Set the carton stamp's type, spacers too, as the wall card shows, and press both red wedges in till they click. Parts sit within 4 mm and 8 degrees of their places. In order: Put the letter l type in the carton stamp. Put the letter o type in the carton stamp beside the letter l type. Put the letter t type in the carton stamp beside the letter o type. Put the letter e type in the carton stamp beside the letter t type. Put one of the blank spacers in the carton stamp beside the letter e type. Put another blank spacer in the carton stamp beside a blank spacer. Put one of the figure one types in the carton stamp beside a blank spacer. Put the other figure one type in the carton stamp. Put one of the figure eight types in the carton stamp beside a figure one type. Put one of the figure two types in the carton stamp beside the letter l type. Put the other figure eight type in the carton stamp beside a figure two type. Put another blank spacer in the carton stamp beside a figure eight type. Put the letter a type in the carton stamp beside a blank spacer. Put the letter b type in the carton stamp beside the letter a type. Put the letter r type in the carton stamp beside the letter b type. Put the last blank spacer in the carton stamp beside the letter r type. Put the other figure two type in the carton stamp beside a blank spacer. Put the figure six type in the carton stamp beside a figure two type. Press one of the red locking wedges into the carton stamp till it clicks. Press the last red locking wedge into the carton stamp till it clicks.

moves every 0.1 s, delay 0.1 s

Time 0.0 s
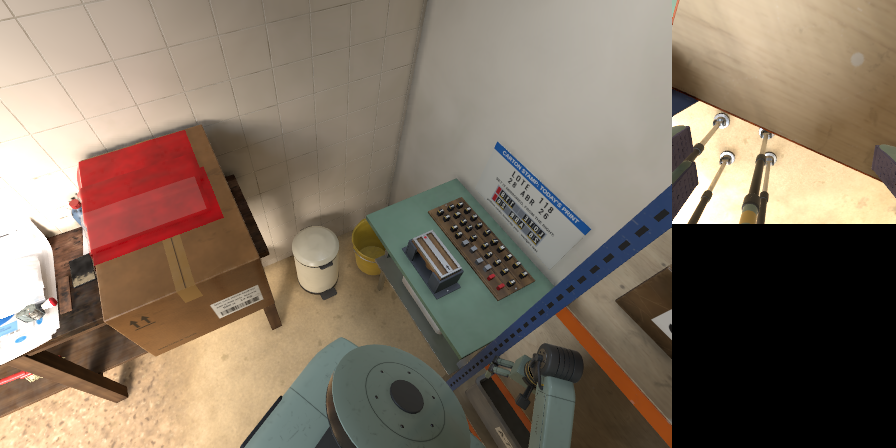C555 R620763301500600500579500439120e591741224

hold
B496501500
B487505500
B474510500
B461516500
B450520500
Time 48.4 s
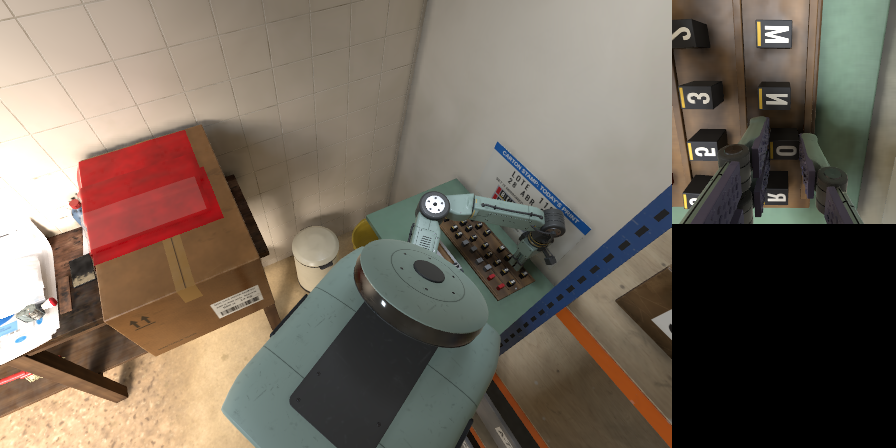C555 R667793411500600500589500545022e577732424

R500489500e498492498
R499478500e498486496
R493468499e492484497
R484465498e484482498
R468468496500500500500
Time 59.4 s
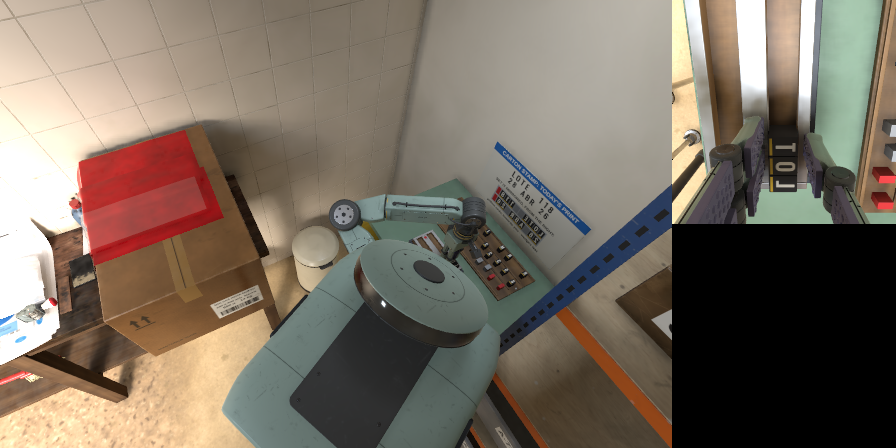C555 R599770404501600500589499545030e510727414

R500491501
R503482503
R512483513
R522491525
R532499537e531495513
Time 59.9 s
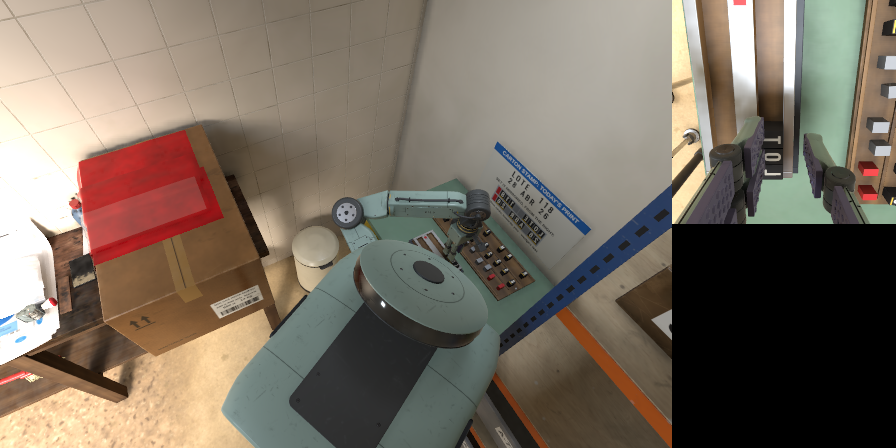C555 R601765407501600500589499545030e512724414

R537505543e537498515
R540511545501501500500e539503516
R540516545e539507515
R539518544e539509513
R539519544501501499500e540511512
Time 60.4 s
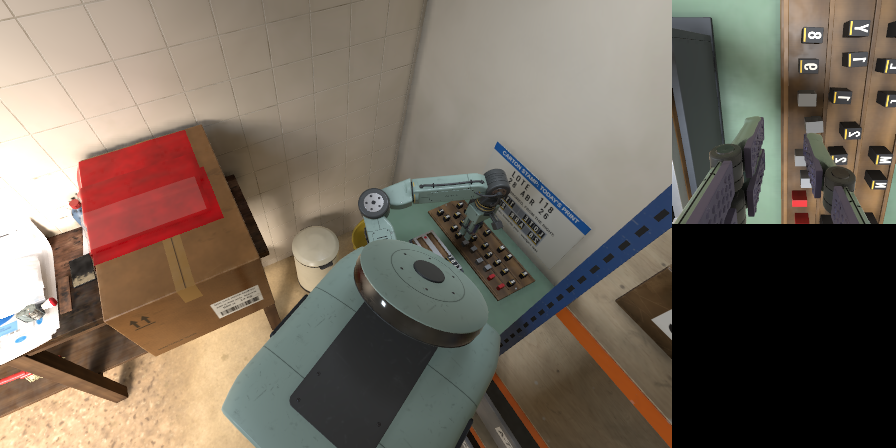C555 R621769431500600499590501544030e531725422

R540519545e542511510
R538520544501501499500
R531525535
R522530525
R512528514
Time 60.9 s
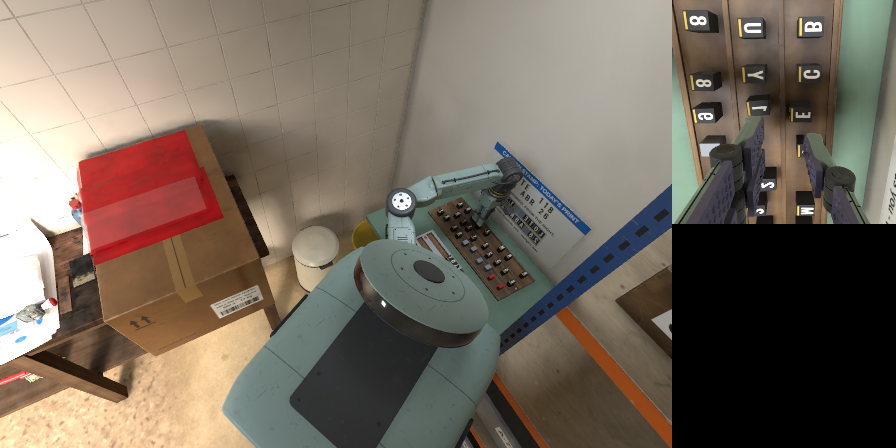C555 R640781452500600498590501543030e553732427

R505521506
R501511501
R500504500501501500500
hold
hold
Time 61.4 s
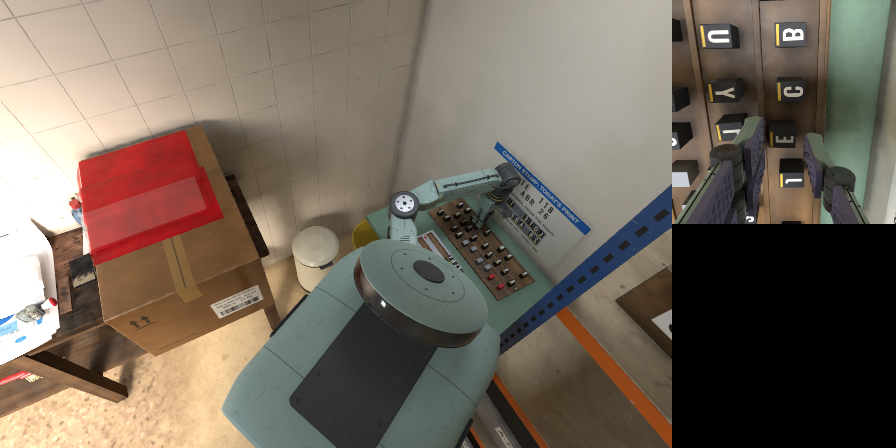C555 R642788454500600500591500542030e556737429

R500504499
R499508499e497500500
R499510499
R499509500
R500507500
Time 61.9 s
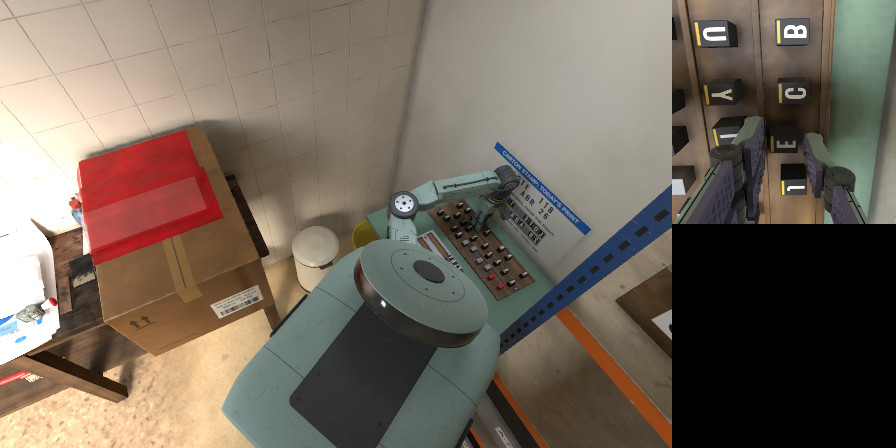C555 R642791454500600500591500542030e555737429

R500504500500500500487
hold
hold
R500500500
R500498500
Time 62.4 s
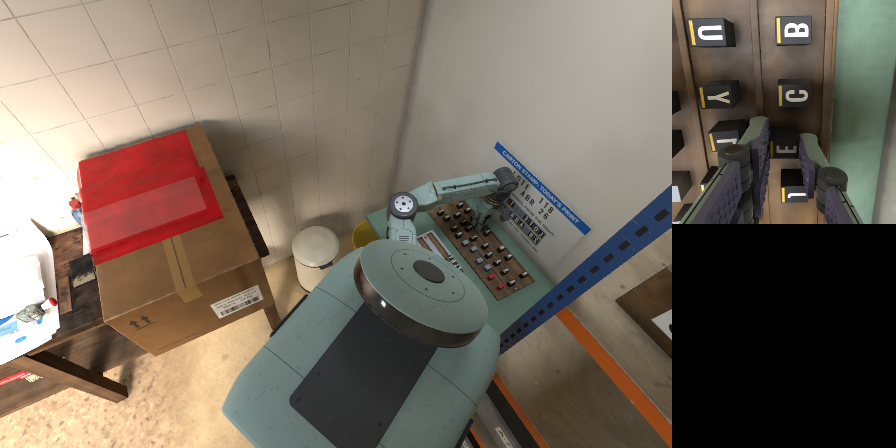C555 R642793454500600500591500542022e555738429

R500488500
R499475499
R493466492
R484462484500499500500e482477494
R472465473500499499500
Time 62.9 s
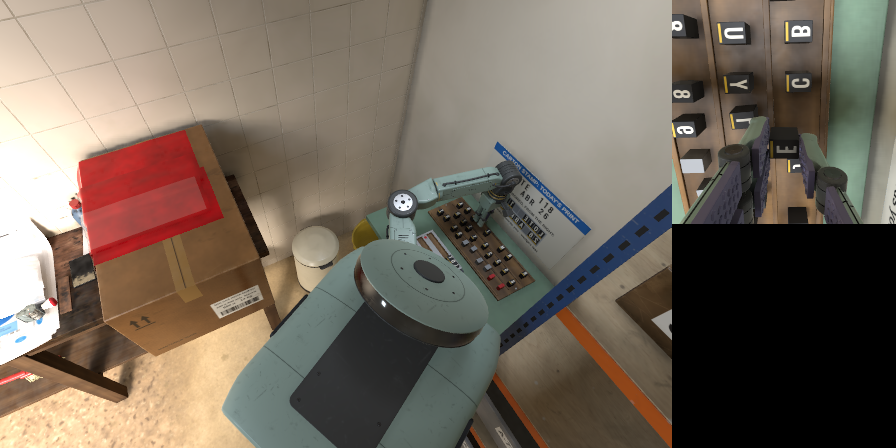C555 R640782452500600500591500542022e554735428

R463470465500499499500
R458475460500499499500
R457476459e454487487
R456477458499500500500e454487484
R457478458499499499500e456490482
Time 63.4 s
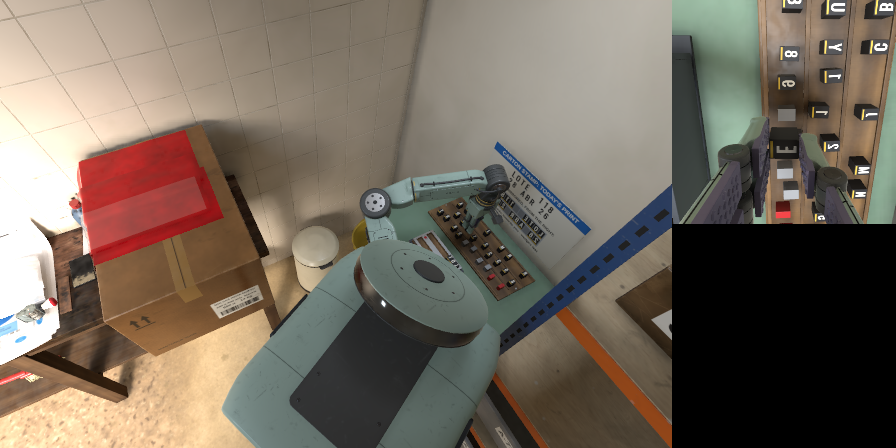C555 R620767433503600502590496544022e533726423

R456483457e456494480
R457489458499499500500
R463498464499500500500
R470506471499500500500
R483513484
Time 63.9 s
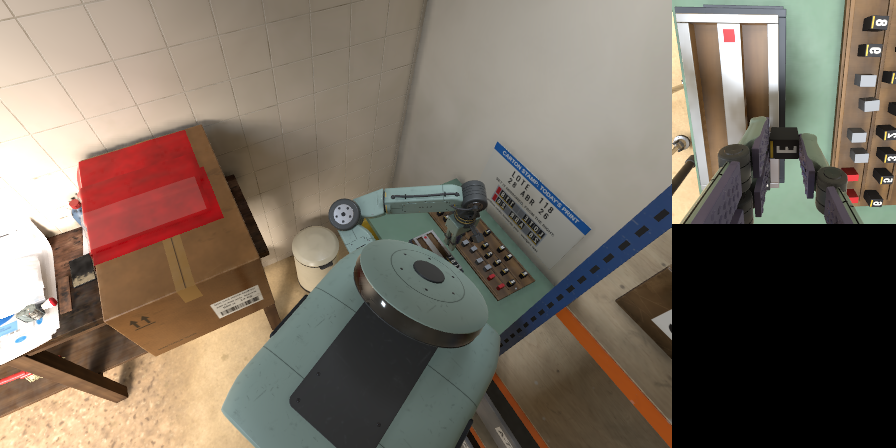C555 R600761413505600503589494545022e510723413

R493516493
R499512499
hold
hold
hold
R501500499
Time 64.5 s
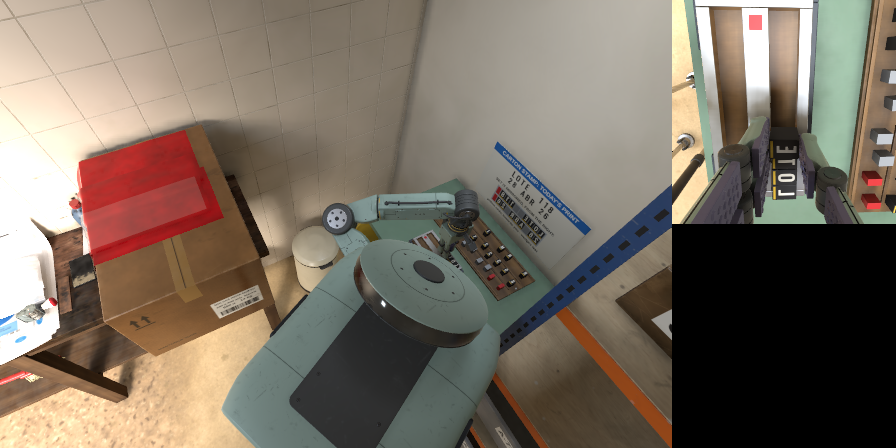C555 R596766409504600502589495545022e505727411

R501502498
R501504498
R500505499
R500505499
R500506500
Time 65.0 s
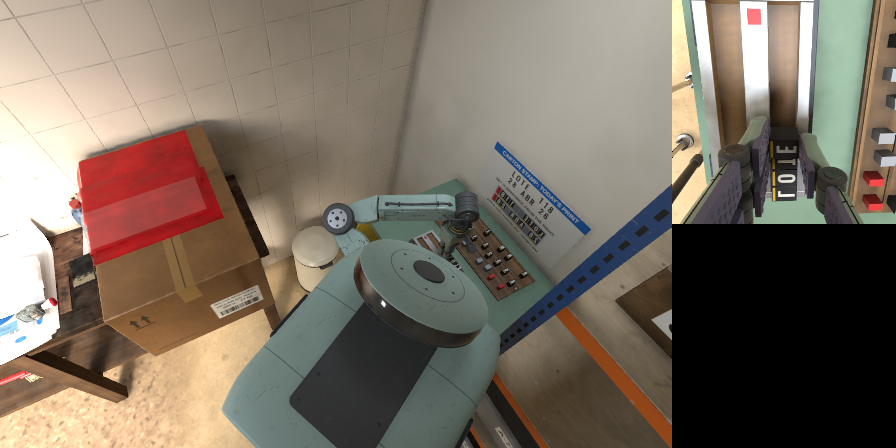C555 R596768408505600502589495545022e506728412

R501506500500500501500
R501505500499499502500
R501503500499499503500
R502502499499500503510
R502501499499500501508
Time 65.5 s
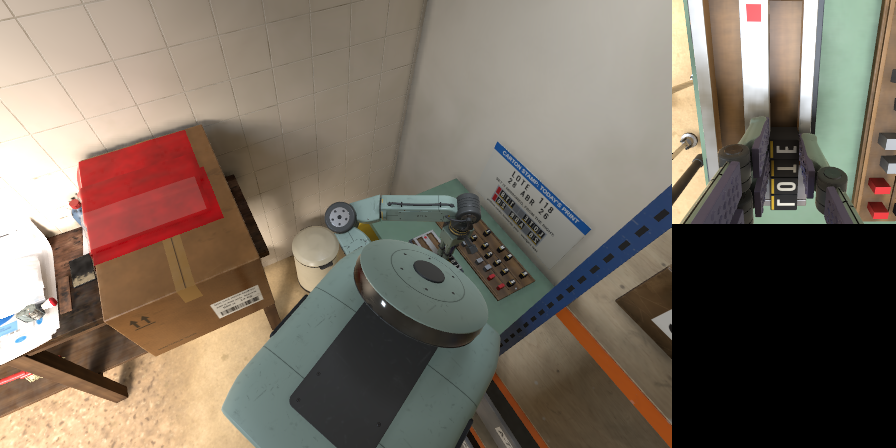C555 R596770408502600501589498546022e507728412

R501501499500500500500
hold
hold
hold
hold
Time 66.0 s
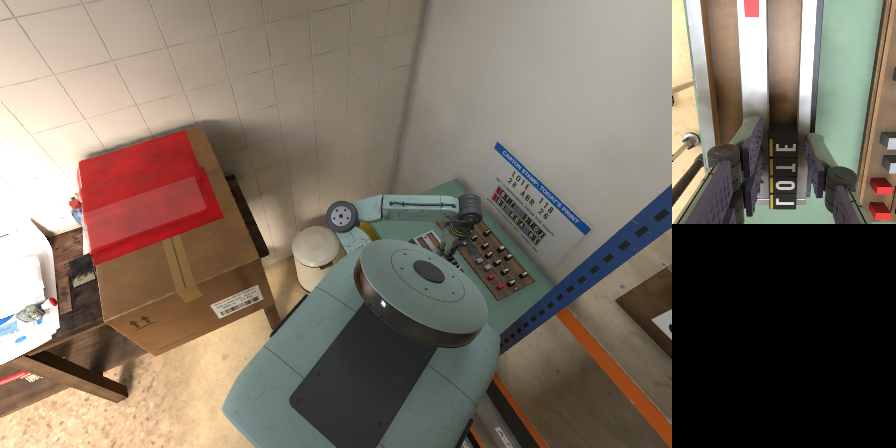C555 R597771408501600501589499545032e508727413

hold
hold
R501490501
R504482502e506488499
R516483509500499500500e517485504
R531492517500498500500e530488511
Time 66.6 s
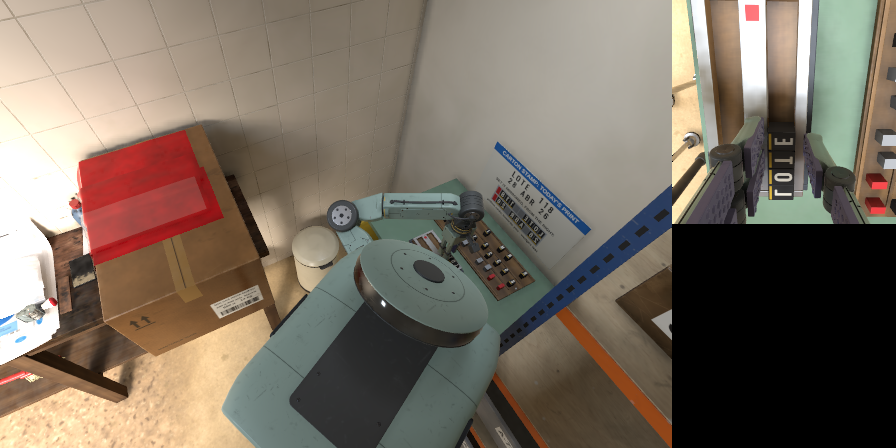C555 R597768408501600501589499545030e509725413

R543504525499497500500e541494517
R549515528500497500500e546499519
R549524528501497500500e547506519
R546531525501497499500e542511516
R538537521500497499500e533515513
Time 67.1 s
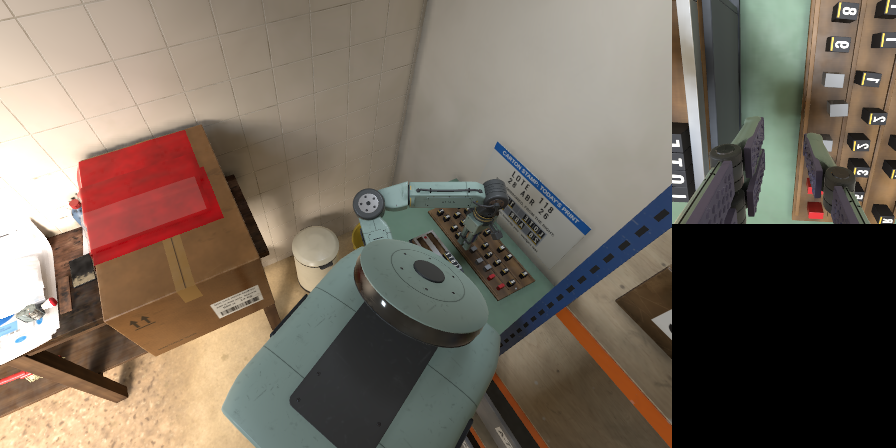C555 R616769419500600500587500549030e530723421

R527539516501497499500
R514533509501498499500
R505523503
R501512500501499499500
hold
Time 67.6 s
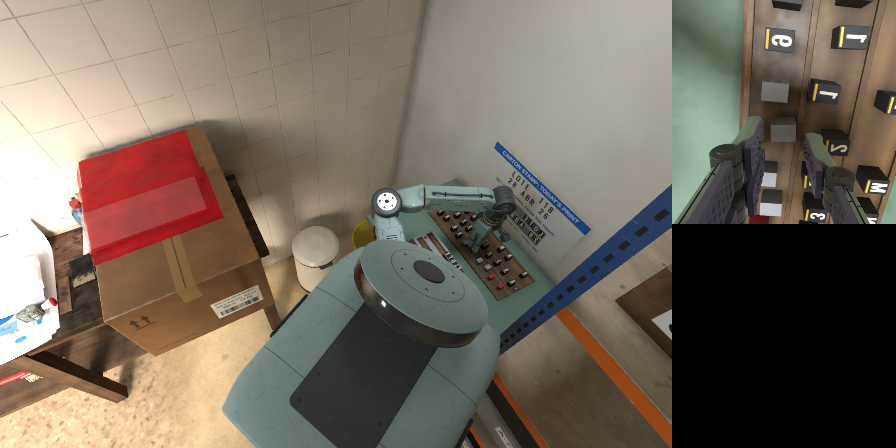C555 R631787428500600500585500553030e541730426

hold
R499500500
hold
hold
hold
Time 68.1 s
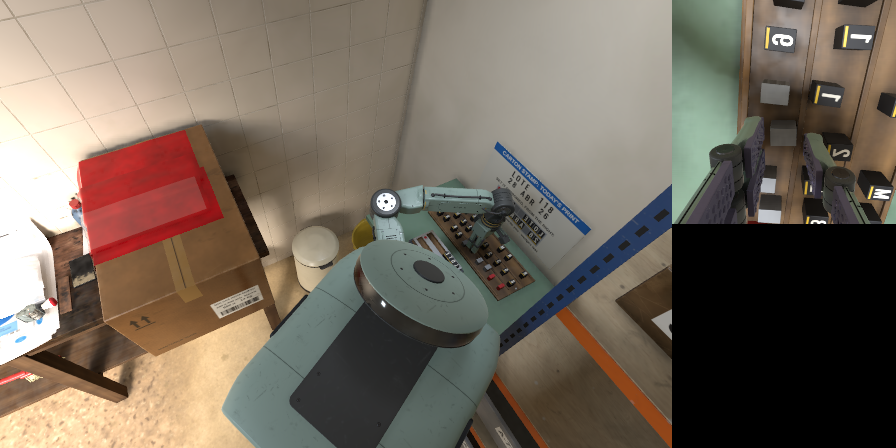C555 R631788427500600500584499554030e540731426

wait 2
R499504500
R499508500
R500510500
R501509499
R500507500
R500504500
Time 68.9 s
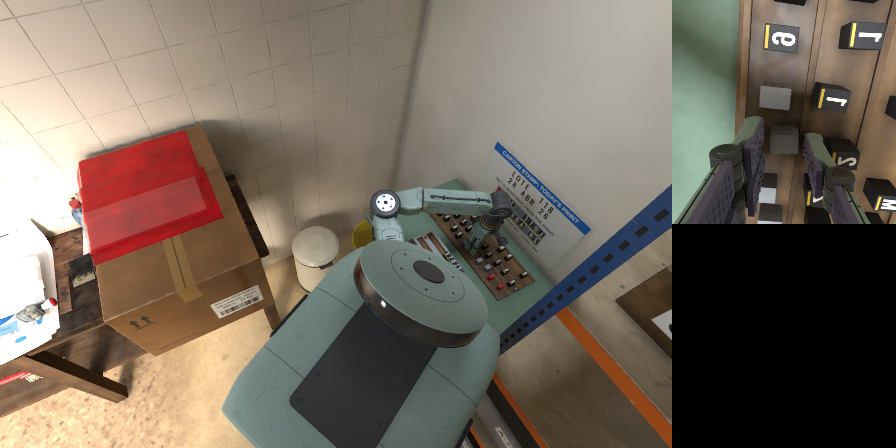C555 R631792427500600500584500554030e540733427

hold
R500500500
R500500500500500500487
hold
R500500500
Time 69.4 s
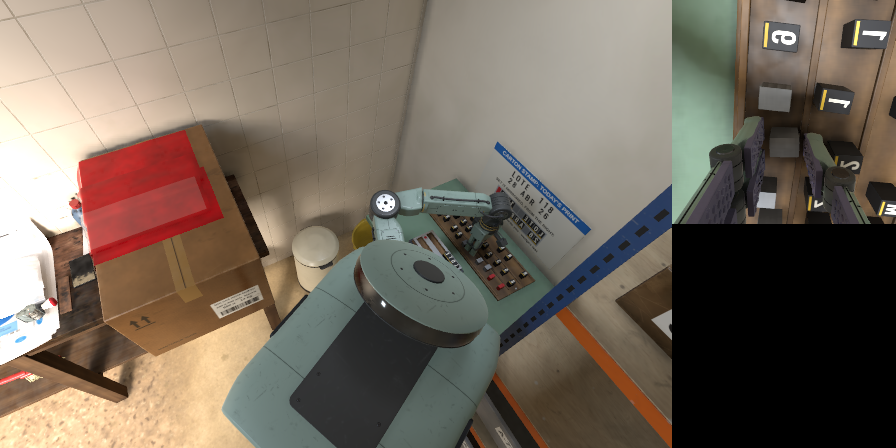C555 R631793427500600500584499554029e540733427

hold
hold
hold
R500498500
R500489500e500492498
R499478500e500488497
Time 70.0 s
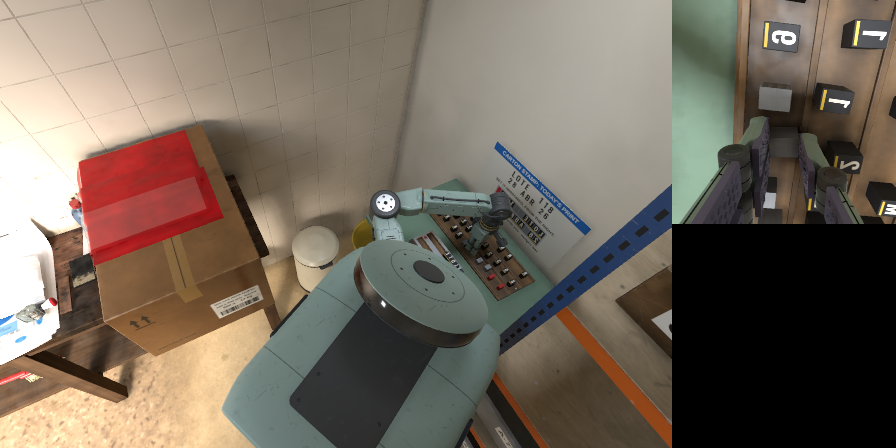C555 R631793427500600500584499554022e540733427

R493466498e494483494
R486458494500501500500e488481492
R475457490500503499500e476482489
R466461486500503499500e466484486
R459465484500503499500
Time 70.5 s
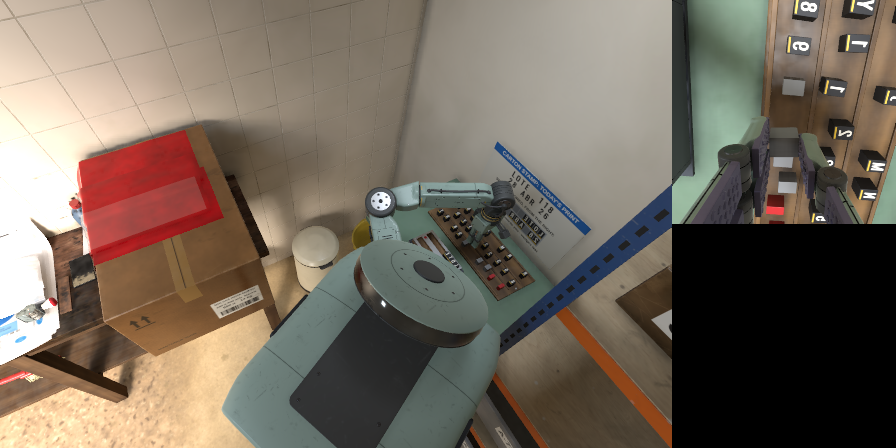C555 R625775425501600501585498552022e534725423

R456468483500504499500
R454478482500504499500
R453488482500503500500
R460499484500503500500
R470508488e470511486
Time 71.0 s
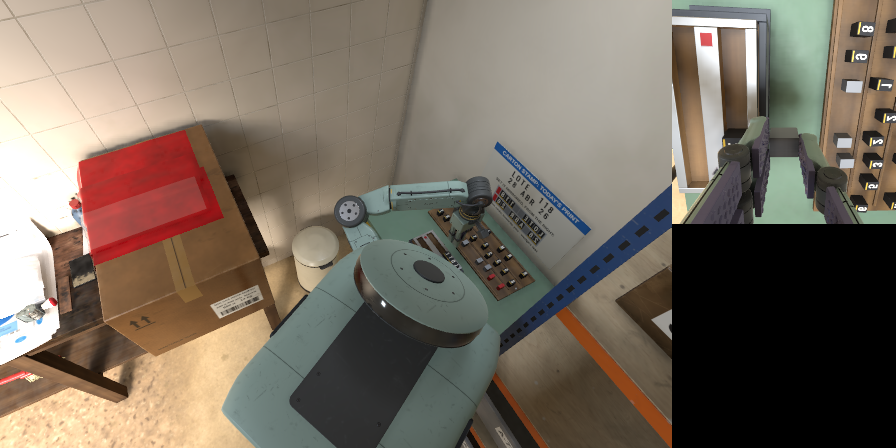C555 R602761416505600503588495547022e512723413

R483514493
R494515498
R499510500
R500504500
hold
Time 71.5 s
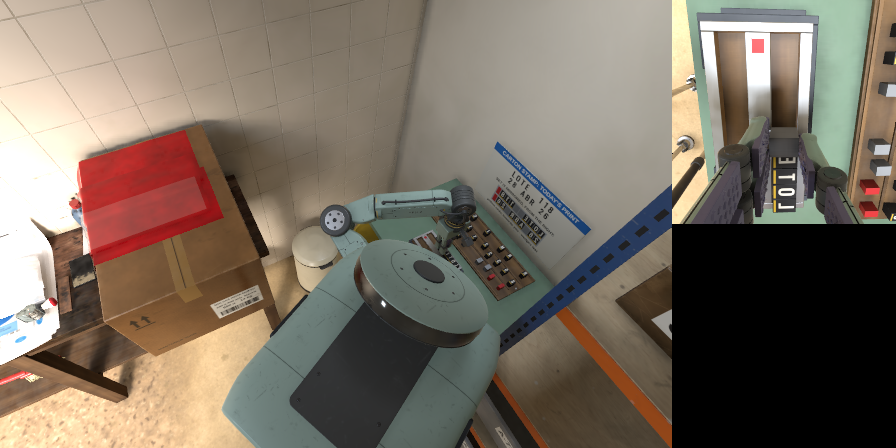C555 R594766413504600502589495545022e503727410

hold
hold
R501501499
R502503498
R502505498
R501505499
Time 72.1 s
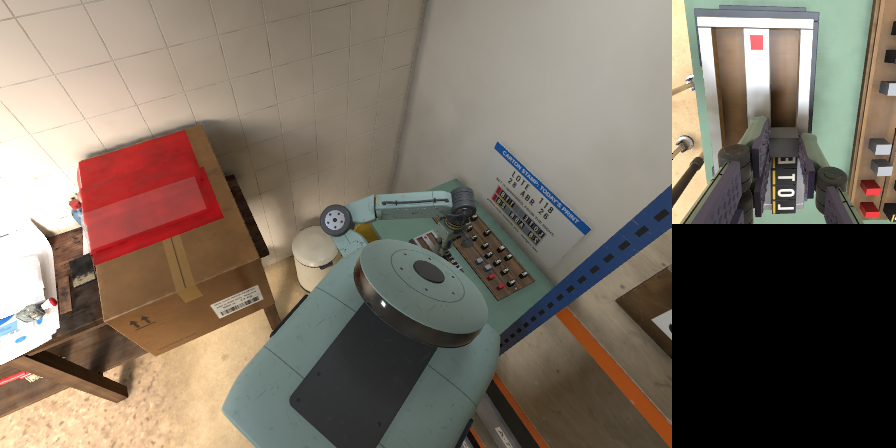C555 R594767412504600502589495545022e504727410

R500505500
R500506500
R501505500499501502500
R501504500499501503500
R502503500499500503500
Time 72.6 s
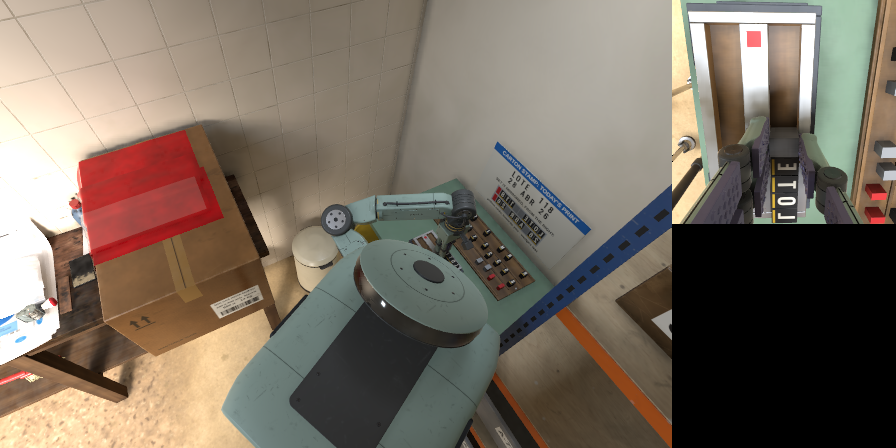C555 R595770412503600501589497545022e504729411

R501502499499500502510
R501500499499500501508
hold
hold
hold
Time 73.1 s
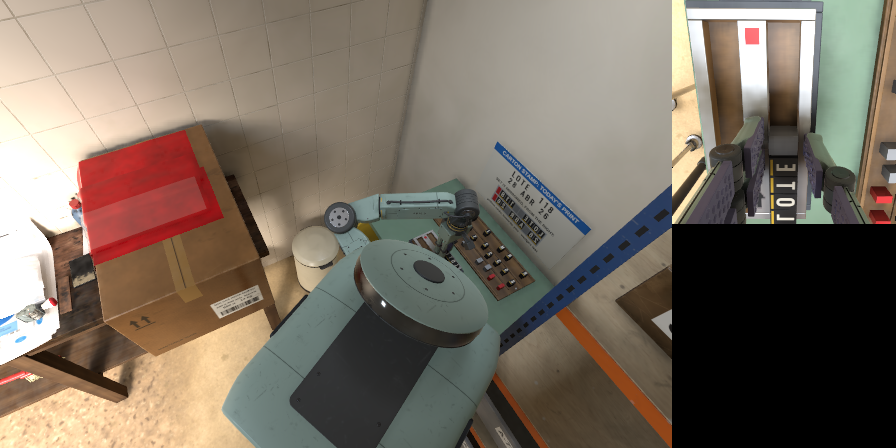C555 R595770412500600500589500545030e506728412

hold
R501491500
R504482502
R514483511
R526492521e526490511
R537504529
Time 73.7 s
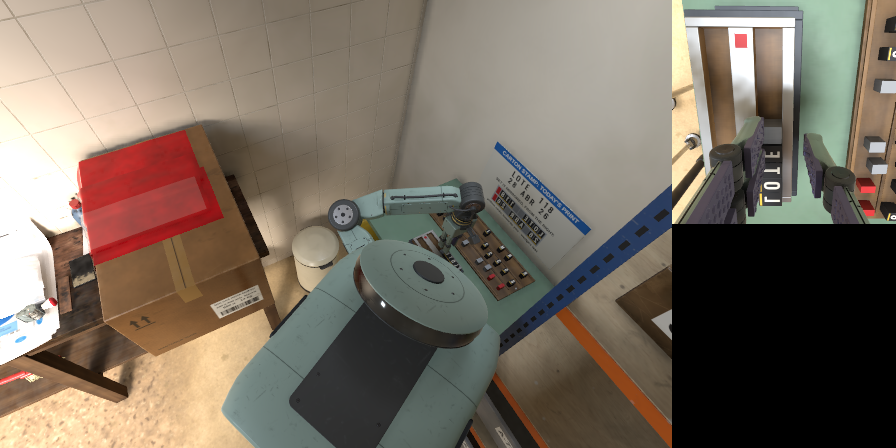C555 R597765414500600500589500545030e510725413

R544514533
R544525533
R540533530
R532538524e527515513
R522539517
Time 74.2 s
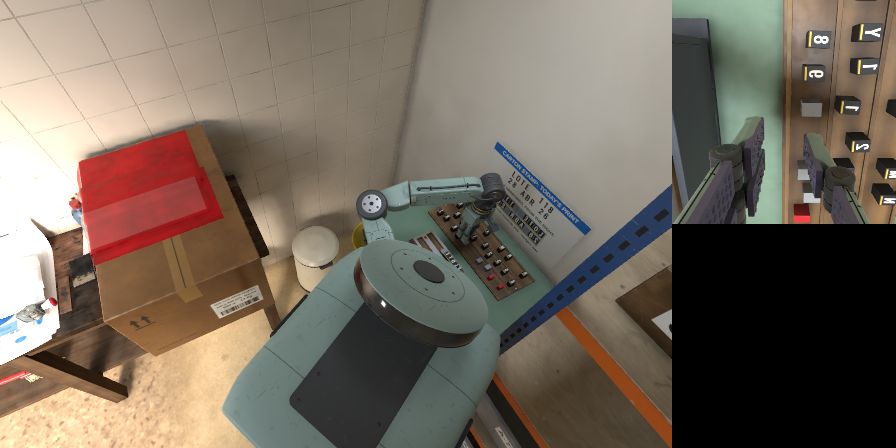C555 R620776431499600499589501545030e530727423

R511532509
R504523503
R500512500
R500504500
hold
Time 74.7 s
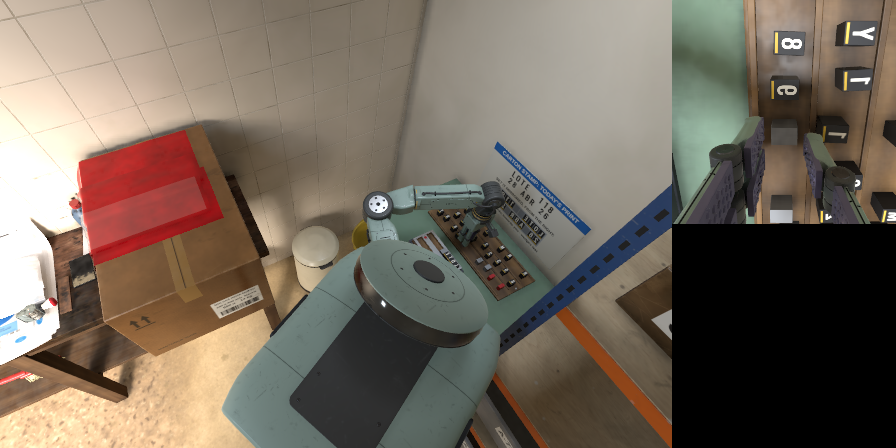C555 R624788434500600500589500545030e535734426

hold
R500503500
R499507500
R499510500
R500510500
R500507500
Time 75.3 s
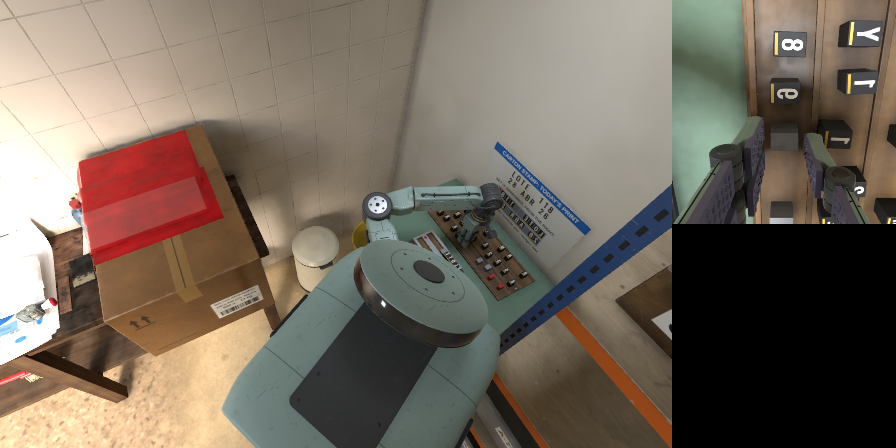C555 R624790434500600500589500545030e534735426

R500504500500500500487
hold
hold
hold
hold
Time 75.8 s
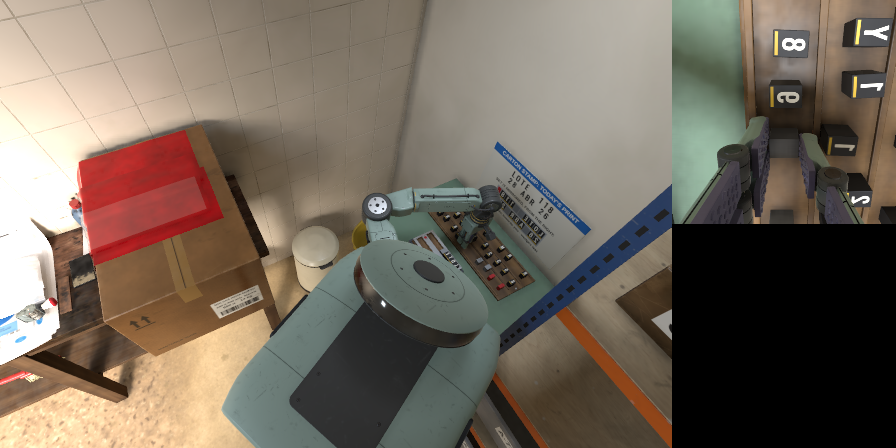C555 R624793434500600500589500545022e534736426

hold
R500498500
R500487500e500490498
R499473499
R491459495
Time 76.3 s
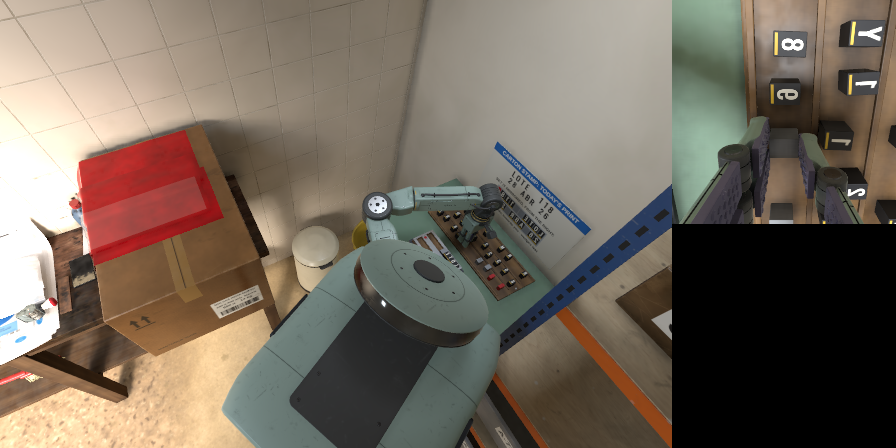C555 R624789434500600500589500545022e534735426

R481451490501500499500
R470451484e470477484
R461455478500500499500e462480480
R454465474500500499500e456488478
R451476473500500499500e452496476
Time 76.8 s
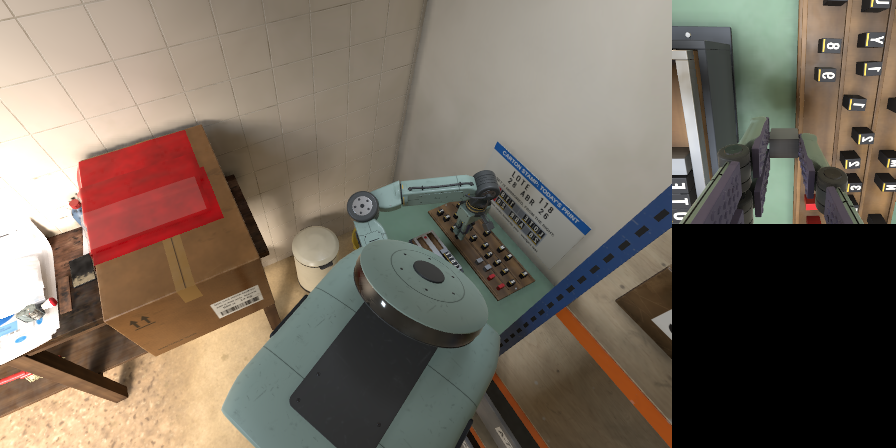C555 R613767428503600502589497545022e523724419

R454490475500500499500
R463504480
R478513488499500500500
R492517495
R499512499
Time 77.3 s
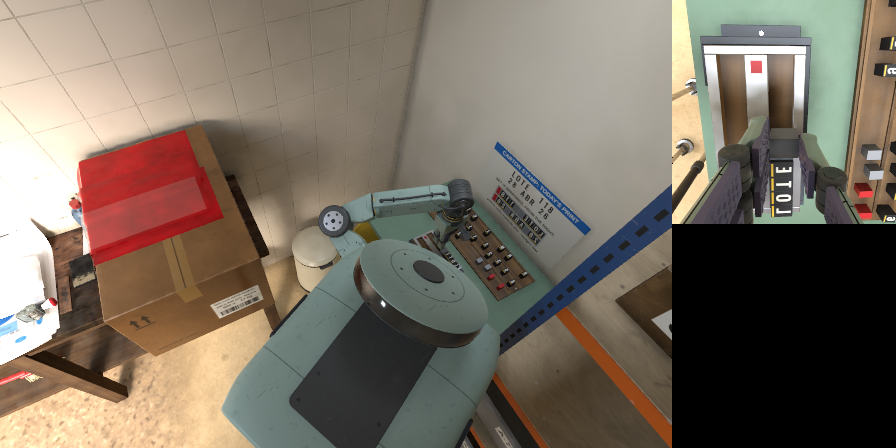C555 R592763417505600503589494545022e502727409

hold
hold
hold
R500501499
R500502498
R500504498
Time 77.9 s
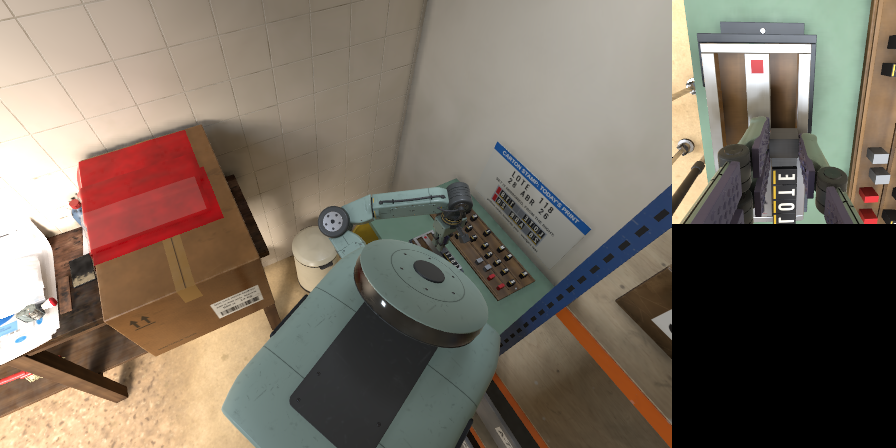C555 R592766416505600502589495545022e502728409

R501505500
R501506500
R500506500
R500505500500500501500
R501504500499500503500
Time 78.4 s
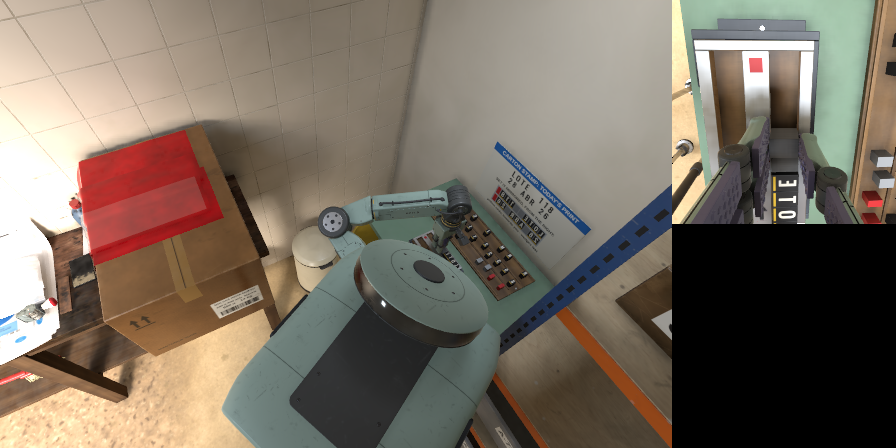C555 R592769416505600502589495545022e502730410

R502503499498500504500
R502503498498500503510
R501501499499500501508
hold
R500500500
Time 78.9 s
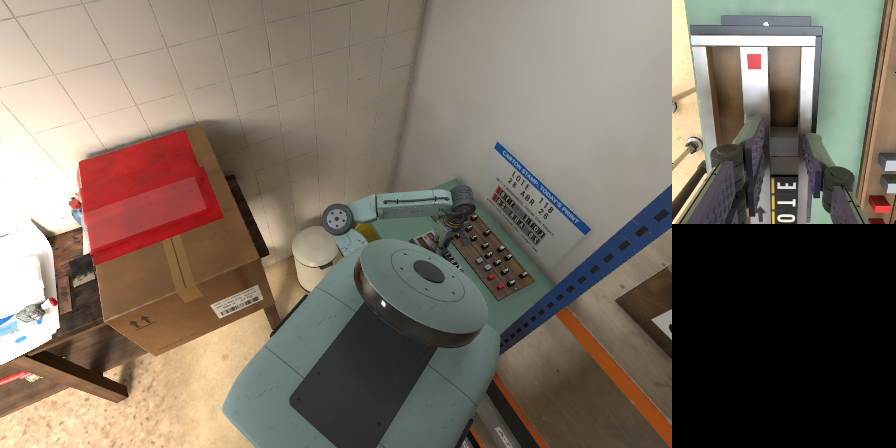C555 R593770415500600500589500545030e505729411

hold
hold
R500491500
R503483502
R513483508e515486504
R525490515
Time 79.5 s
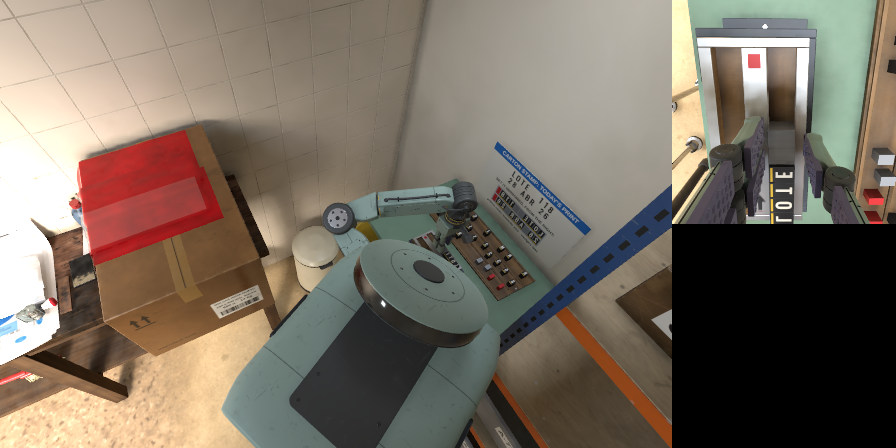C555 R594766416501600500589499545030e505727411

R537499522500501500500
R546507527
R548516529501501500500
R547522529501502500500e544506518
R545526528e542509515
